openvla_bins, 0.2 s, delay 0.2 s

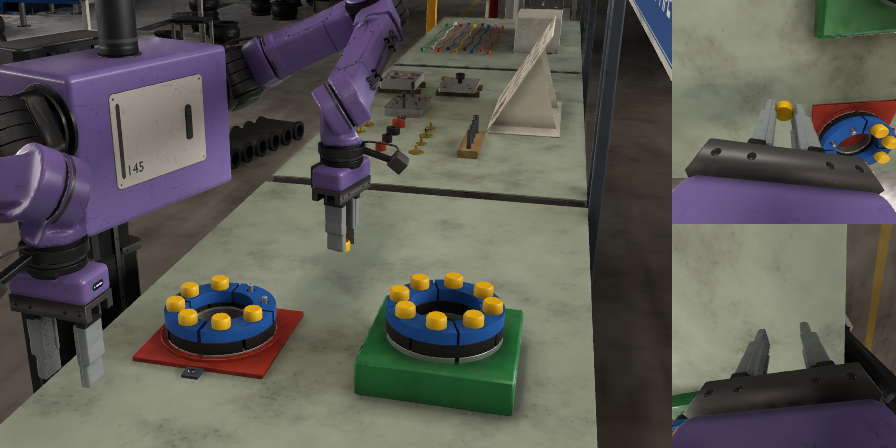R -292 158 923, 0 93 36, -95 -11 30, 44. L 9 23 1288, 1 93 37, -50 32 -80, 25. Base. Camera 595, 0 -93 -36

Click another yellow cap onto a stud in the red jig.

128 128 128 128 128 128 120 101 140 106 128 128 128 0 128 128 128
